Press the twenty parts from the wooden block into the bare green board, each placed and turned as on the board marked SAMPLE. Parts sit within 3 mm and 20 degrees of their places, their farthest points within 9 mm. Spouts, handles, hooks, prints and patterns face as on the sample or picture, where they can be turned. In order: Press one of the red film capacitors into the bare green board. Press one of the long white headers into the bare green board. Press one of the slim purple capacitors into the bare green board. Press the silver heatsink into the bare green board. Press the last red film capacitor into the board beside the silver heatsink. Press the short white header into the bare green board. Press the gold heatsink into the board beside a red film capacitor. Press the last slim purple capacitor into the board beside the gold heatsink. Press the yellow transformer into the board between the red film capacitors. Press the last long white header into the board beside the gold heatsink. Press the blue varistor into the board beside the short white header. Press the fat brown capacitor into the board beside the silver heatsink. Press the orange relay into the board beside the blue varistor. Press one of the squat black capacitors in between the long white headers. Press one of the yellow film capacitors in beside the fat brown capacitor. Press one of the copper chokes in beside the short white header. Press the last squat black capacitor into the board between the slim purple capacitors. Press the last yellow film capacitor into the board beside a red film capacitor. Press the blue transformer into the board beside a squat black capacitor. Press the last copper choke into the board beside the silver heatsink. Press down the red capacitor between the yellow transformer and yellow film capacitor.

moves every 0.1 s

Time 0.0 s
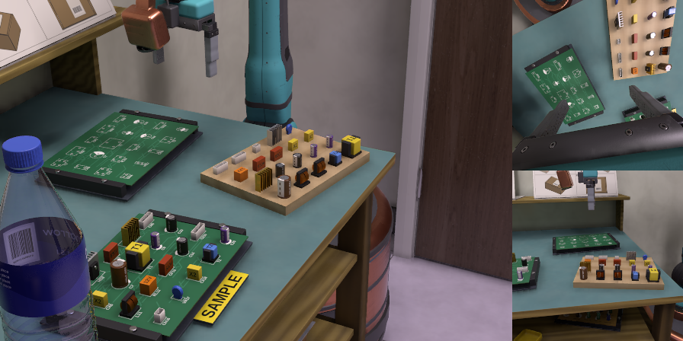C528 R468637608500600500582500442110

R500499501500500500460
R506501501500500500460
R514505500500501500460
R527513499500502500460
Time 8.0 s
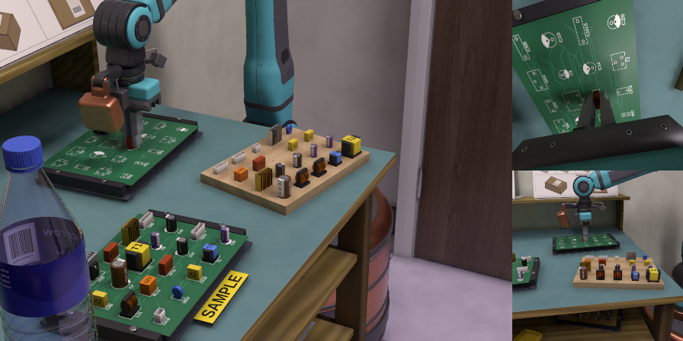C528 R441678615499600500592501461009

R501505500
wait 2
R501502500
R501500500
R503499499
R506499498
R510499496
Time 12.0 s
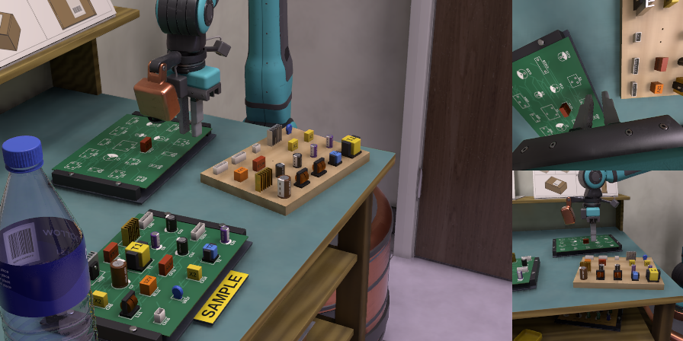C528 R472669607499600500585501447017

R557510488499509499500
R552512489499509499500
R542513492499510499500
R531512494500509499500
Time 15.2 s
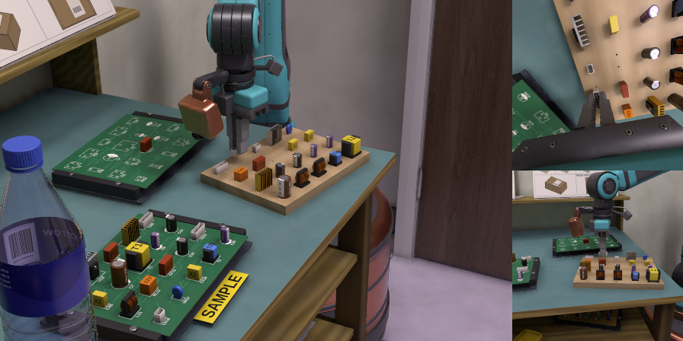C528 R491675604500600500576500435008

R488479513500496500500
R479482523500493500500
R470485532500492500500
R462489540500491501500
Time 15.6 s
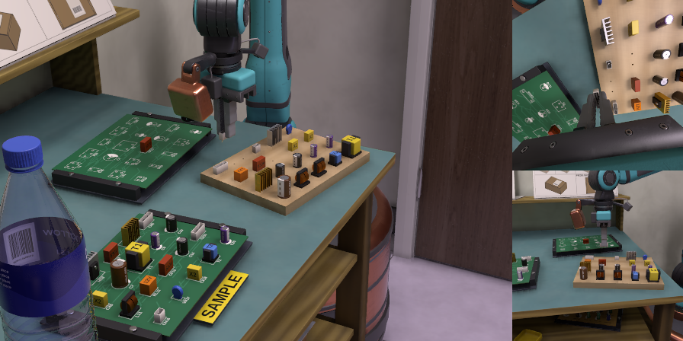C528 R486670609501600500580500439008

R457493545500491501500
R455496548500490501500
R455500548500490500500
R457504546500490500500
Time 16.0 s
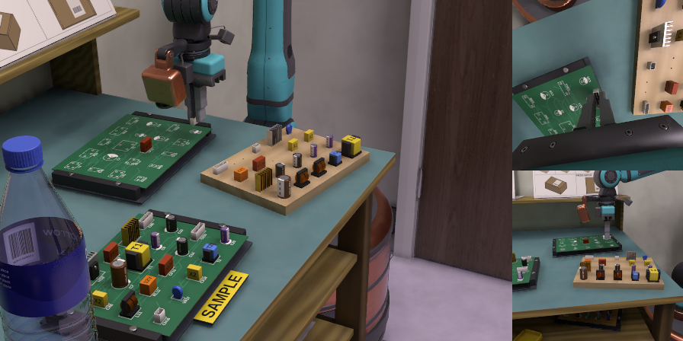C528 R469669625501600500586499450008

R460507542500491501500
R468509534500491501500
R476509525500491501500
R487507515
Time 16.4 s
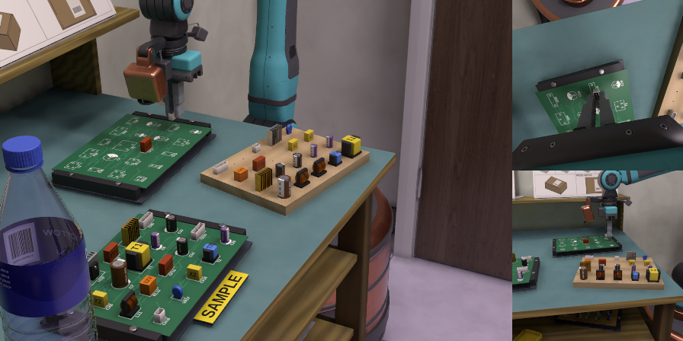C528 R459672636500600500591499459008

R494503507
hold
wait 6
R501503500500499500500
R501506500
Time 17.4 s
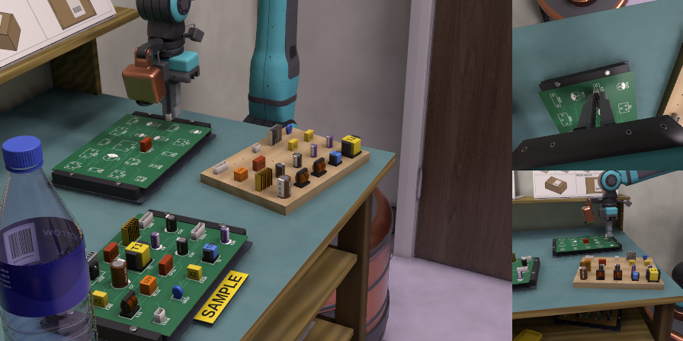C528 R458673637500600500592500460008

R501509501
R501509501
R501509501
R500509500
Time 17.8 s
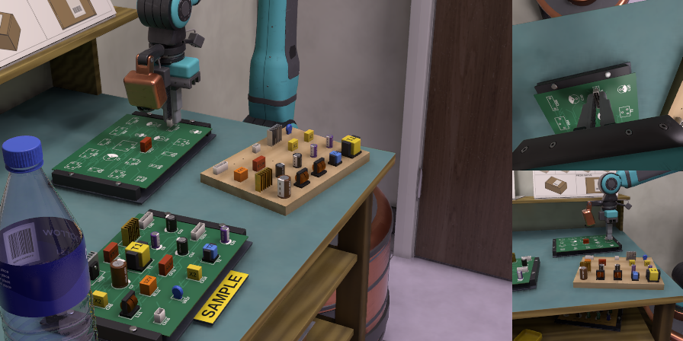C528 R458676637500600500592500461008

R500509501
R500508501
R501506501
hold
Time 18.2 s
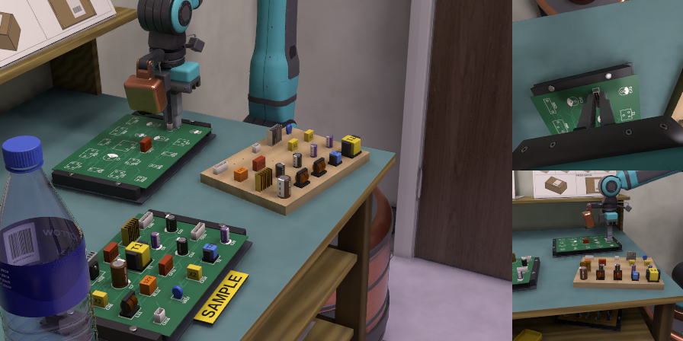C528 R458678637500600500592500461008

hold
R500502501
R500500501500500500510
R500500501500500500507
hold
